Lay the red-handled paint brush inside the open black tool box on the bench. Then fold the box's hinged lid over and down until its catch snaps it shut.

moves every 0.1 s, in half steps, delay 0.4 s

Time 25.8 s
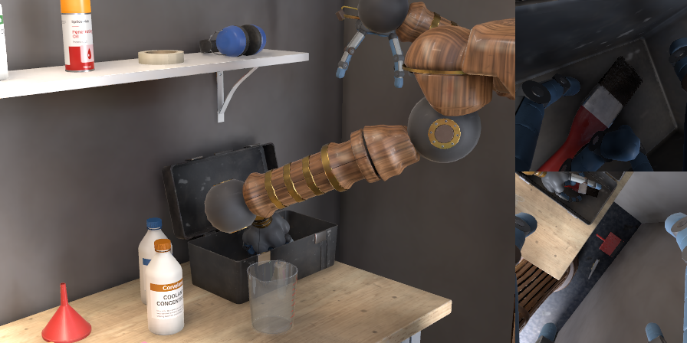C515 R579563753485599503581511557195t500390679i609500679m500609679r391500679e570515651 L511694739519582554529443577069t500615678i550500685m500526614r455500684e488610600

L503466498t500462502i529500497m500442559r466500498
L503432501t500465501m500411562r468500498
L503408501t500478498i517500498m500422541
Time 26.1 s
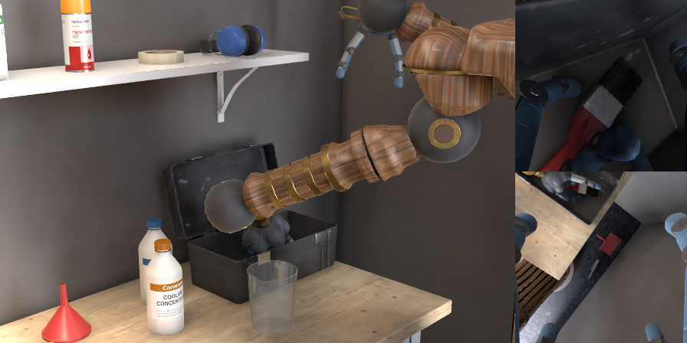C515 R579563753485599503581511557195t500390679i609500679m500609679r391500679e570515651 L511694739519582554529443577069t500615678i546500683m500526614r458500682e488610600

L503396498t500492498m500444514
L502392499498500501500m500471501
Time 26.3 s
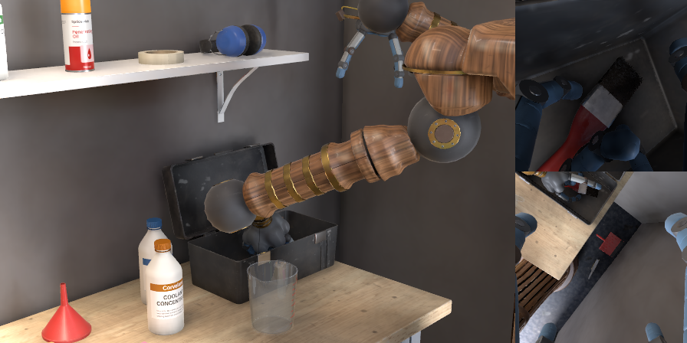C515 R579563753485599503581511557195t500390679i609500679m500609679r391500679e570515651 L511693739519582554529443577067t500608680i552500681m500522625r452500681e487609600

L499392498498496504500m500485500
L492398498498488511500
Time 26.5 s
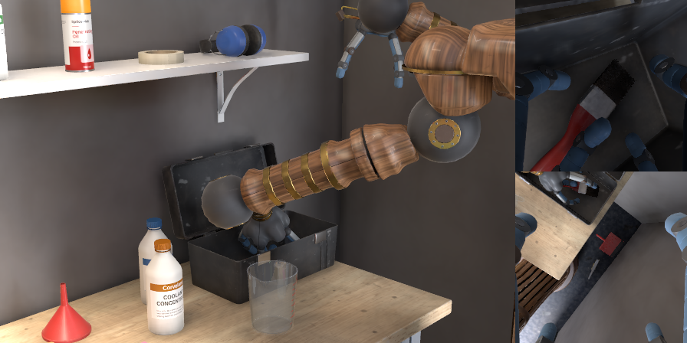C515 R579563754485599503581511557195t500390679i609500679m500609679r391500679e570514651 L511687739519582554529443577079t500583681i568500680m500484666r433500680e486606600

L482404498496480519500
L479412497494476523500m500499500
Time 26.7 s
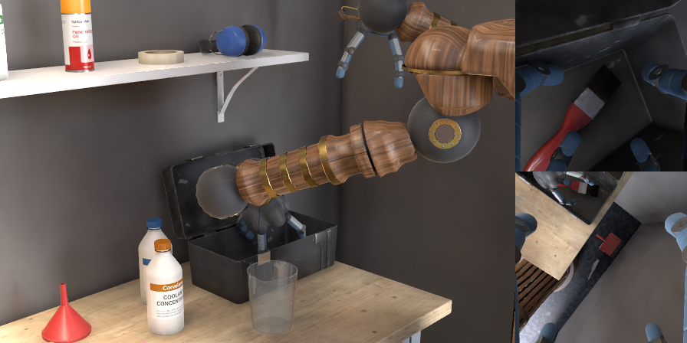C515 R579563753485599503581511557195t500390679i609500679m500609679r391500679e570514651 L511675739519582554529443577117t500577680i574500679m500441679r426500679e483600599

L478416496495474525500
L476420497498472526500
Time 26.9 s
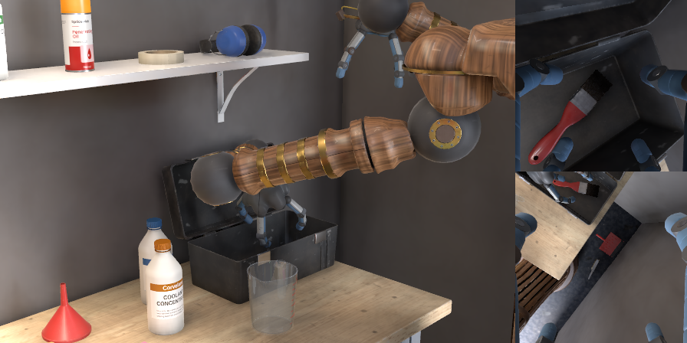C515 R579563753485599503581511557195t500390679i609500679m500609679r391500679e570514651 L510660739515583554528444578129t500575679i574500679m500427679r425500679e480589599

L476422497498472526500
L476422497498472526500
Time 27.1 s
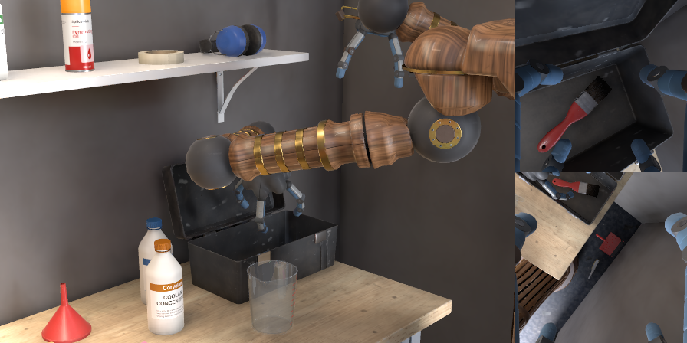C515 R579563753485599503581510557195t500390679i609500679m500609679r391500679e570514651 L507650738504584553525448581130t500575679i575500679m500426679r425500679e479580601

L476422497498474526500
L482432498497478524500
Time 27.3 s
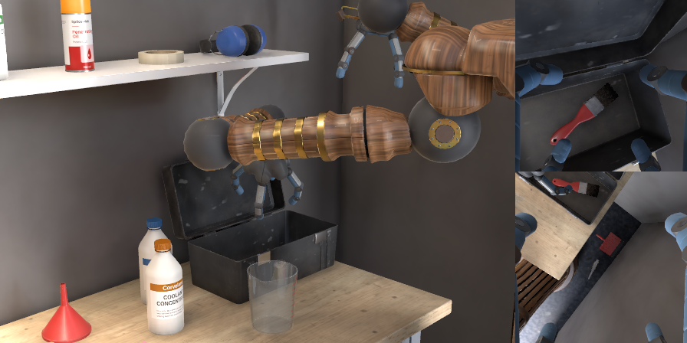C515 R579563753485599503581510557195t500390679i609500679m500609679r391500679e570515651 L505643738494585552523450584130t500575679i575500679m500426679r425500679e479576602

L484446498498482518500
L493470500499488513500
